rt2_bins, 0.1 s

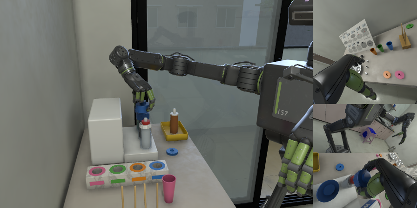R 388 -468 227, -1 0 -100, -26 97 0, 52, tips 16 12 124, 24 79 125, 7 79 125, -10 42 56, -22 42 51. L 450 157 276, 0 0 -100, -100 0 0, 96, tips 15 12 123, 21 -106 124, 4 -106 125, -13 -107 122, -28 -104 102. Base. Camera 925 315 553, -58 -75 -32, -79 61 0

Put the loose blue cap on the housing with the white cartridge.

0 126 129 124 128 128 141 157 128 128 128 128 128 128 128 128 128 128 128 128 128 128 128 128 128 128 128 128 128 0 128 128 128 128 128 128 128 128 128 128 128 128 128 128 128 128 128 128
